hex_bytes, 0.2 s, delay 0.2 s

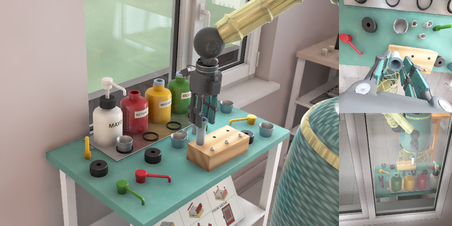R 126 602 1140, 0 100 0, 83 0 56, 35. Camera 751, 2 46 89, 100 -5 0

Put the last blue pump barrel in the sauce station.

7F97FD6C1800800800B9B
